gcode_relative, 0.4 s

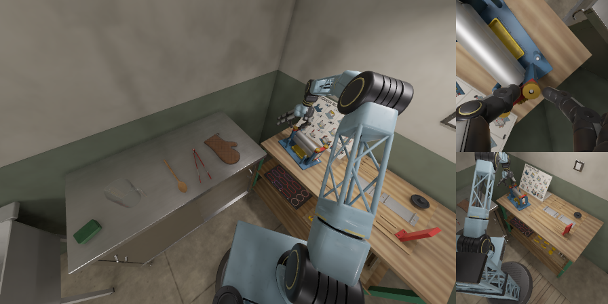R 908 14 1057, 0 0 -100, 0 100 0, 34, tips 0 -30 176, 30 125 157, 0 27 178, -30 125 157. Base. Head 17 52. Camera 27 248 1769, 59 17 -79, 29 -96 1

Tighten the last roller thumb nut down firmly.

G91 G1 X-0.9 Y0.3 Z-0.1 A-0.2 B0.1 C39.6 S34.4
